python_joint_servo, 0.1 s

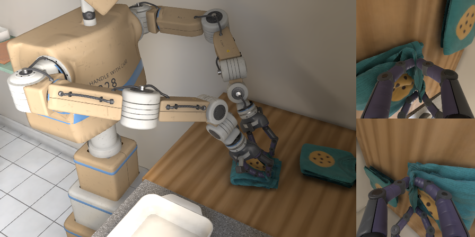R joints 92 -5 -114 55 -41 -9 -33, 600 0 945, 55 25 -80, -82 -4 -57, 1, tips 0 -14 146, 0 3 146. L joints 97 7 -117 71 -48 -17 -24, 594 104 946, 57 -10 -82, 82 4 57, 0, tips 0 8 146, 0 -7 147. Torso joints 543. Base. Camera 693 -826 1720, -34 74 -58, 91 42 0
right.servo_j([1.605, -0.088, -1.987, 0.956, -0.724, -0.154, -0.583])
right.gripper.move(0.001)
right.move_thumb(0.000, -0.014, 0.146)
right.move_index(0.000, 0.003, 0.146)
left.servo_j([1.685, 0.118, -2.034, 1.247, -0.830, -0.288, -0.416])
left.gripper.move(0.000)
left.move_thumb(0.000, 0.008, 0.146)
left.move_index(0.000, -0.007, 0.147)
torso.move(0.543)
base.move(0.000, 0.000, 0.000)

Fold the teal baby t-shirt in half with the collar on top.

right.servo_j([1.604, -0.086, -1.991, 0.966, -0.719, -0.169, -0.583])
right.gripper.move(0.000)
right.move_thumb(0.000, 0.019, 0.126)
right.move_index(0.000, -0.040, 0.109)
left.servo_j([1.682, 0.115, -2.038, 1.237, -0.823, -0.291, -0.422])
left.move_thumb(0.000, -0.026, 0.122)
left.move_index(0.000, 0.039, 0.109)
